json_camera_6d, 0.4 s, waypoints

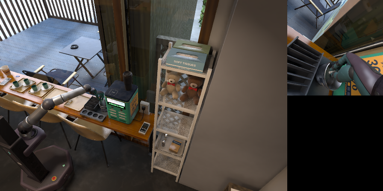R -444 45 1923, 16 84 52, 57 -51 65, 0, tips 14 38 125, 24 48 125, 6 50 125, -10 43 56, -22 42 51. Base. Camera 1474, 0 -73 -68
{"arm": {"position": [-0.444, 0.045, 1.923], "rotation": [-0.808, -0.188, 0.559, 0.566, -0.510, 0.648], "gripper": 0.000, "thumb": [0.014, 0.038, 0.125], "index": [0.024, 0.048, 0.125], "middle": [0.006, 0.050, 0.125], "ring": [-0.010, 0.043, 0.056], "little": [-0.022, 0.042, 0.051]}, "base": [0.000, 0.000, 0.000]}

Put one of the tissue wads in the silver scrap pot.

{"arm": {"position": [-0.416, 0.066, 1.929], "rotation": [-0.805, -0.180, 0.565, 0.567, -0.509, 0.647], "gripper": 0.000, "thumb": [0.017, 0.053, 0.120], "index": [0.022, 0.041, 0.122], "middle": [0.006, 0.045, 0.122], "ring": [-0.010, 0.043, 0.056], "little": [-0.021, 0.041, 0.051]}, "base": [0.000, 0.000, 0.000]}
